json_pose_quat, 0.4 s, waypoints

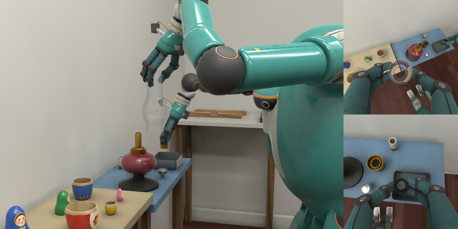R 491 -305 119, 42 0 -91, 1 -100 1, 20, tips 0 -19 145, 12 18 146, -12 18 147. L 460 116 371, 45 -29 -84, -54 -84 1, 34, tips 0 26 145, 12 -24 146, -12 -26 146. Base. Camera 286 1242 441, 11 -98 -15, -99 -11 0
{"right": {"position": [0.491, -0.305, 0.119], "rotation": [0.002, 0.976, 0.005, 0.217], "gripper": 0.020, "thumb": [0.000, -0.019, 0.145], "index": [0.012, 0.018, 0.146], "middle": [-0.012, 0.018, 0.147]}, "left": {"position": [0.460, 0.116, 0.371], "rotation": [0.081, 0.922, -0.268, 0.269], "gripper": 0.034, "thumb": [0.000, 0.026, 0.145], "index": [0.012, -0.024, 0.146], "middle": [-0.012, -0.026, 0.146]}, "base": [0.000, 0.000, 0.000]}

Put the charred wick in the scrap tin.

{"right": {"position": [0.483, -0.341, 0.097], "rotation": [0.013, 0.978, -0.023, 0.208], "gripper": 0.006, "thumb": [0.000, 0.004, 0.134], "index": [0.012, 0.001, 0.140], "middle": [-0.012, -0.001, 0.140]}, "left": {"position": [0.460, 0.116, 0.372], "gripper": 0.020, "thumb": [0.000, 0.007, 0.139], "index": [0.012, -0.010, 0.142], "middle": [-0.012, -0.010, 0.142]}}
